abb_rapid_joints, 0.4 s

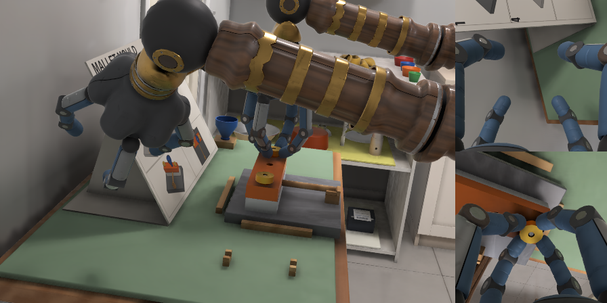R joints 9 15 -30 89 8 -102 121, 621 -93 94, -1 -1 -100, -15 -99 1, 26, tips 0 -23 175, 23 0 175, 0 23 176, -23 0 175. L joints 26 8 -6 96 42 -77 13, 731 285 191, 59 -47 -65, -76 -60 -25, 99, tips 0 59 179, 59 0 179, 0 -59 179, -59 0 179. Torso joints 578. Camera 249 994 470, 38 -87 -32, -90 -42 8
T_ROB_R: MoveAbsJ [8.5,15.3,-30.0,88.7,7.6,-102.2,121.0], vmax, fine, tool0;
T_ROB_R: g_MoveTo 26.5;
T_ROB_R: Set_thumb [0.0,-22.9,174.9];
T_ROB_R: Set_index [22.8,-0.5,175.3];
T_ROB_R: Set_middle [0.1,23.1,175.7];
T_ROB_R: Set_ring [-22.5,-0.3,175.3];
T_ROB_L: MoveAbsJ [26.0,7.7,-6.5,96.3,42.4,-76.5,12.5], vmax, fine, tool0;
T_ROB_L: g_MoveTo 98.5;
T_ROB_L: Set_thumb [0.0,59.0,179.0];
T_ROB_L: Set_index [58.8,0.4,178.9];
T_ROB_L: Set_middle [0.0,-59.1,178.7];
T_ROB_L: Set_ring [-58.9,0.4,178.6];
Set_torso [578.0];

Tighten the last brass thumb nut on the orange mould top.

T_ROB_R: MoveAbsJ [8.5,15.5,-29.9,90.0,7.7,-103.6,121.0], vmax, fine, tool0;
T_ROB_R: g_MoveTo 80.1;
T_ROB_R: Set_thumb [0.0,-49.9,179.1];
T_ROB_R: Set_index [51.1,0.5,179.4];
T_ROB_R: Set_middle [0.1,51.0,179.2];
T_ROB_R: Set_ring [-51.1,0.4,179.4];
T_ROB_L: g_MoveTo 98.7;
T_ROB_L: Set_thumb [0.0,58.9,179.0];
T_ROB_L: Set_index [59.0,0.3,178.9];
T_ROB_L: Set_middle [0.5,-59.6,178.6];
T_ROB_L: Set_ring [-59.2,0.2,178.5];
